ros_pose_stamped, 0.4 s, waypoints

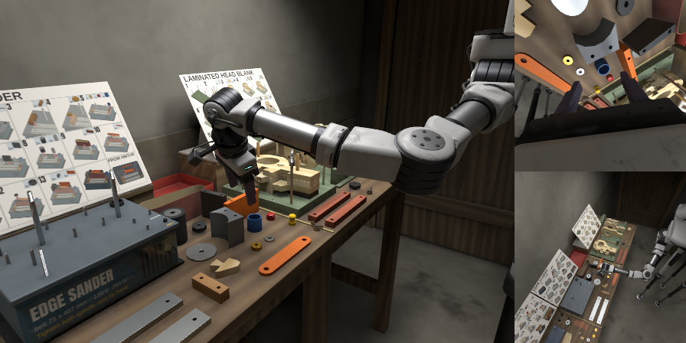R 656 382 933, 16 -34 -93, 95 -22 24, 71. Base. Camera 110 920 1248, 64 -69 -33, -74 -67 -2
pose: {position: {x: 0.6561, y: 0.3820, z: 0.9332}, orientation: {x: 0.779, y: 0.597, z: -0.039, w: 0.186}}
gripper: {position: 0.0706}
base: {forward: 0.0000, left: 0.0000, turn_left: 0.000}

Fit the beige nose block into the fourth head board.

pose: {position: {x: 0.6150, y: 0.4682, z: 0.8948}, orientation: {x: 0.660, y: 0.750, z: -0.012, w: 0.046}}
base: {forward: 0.0001, left: 0.0001, turn_left: 0.000}
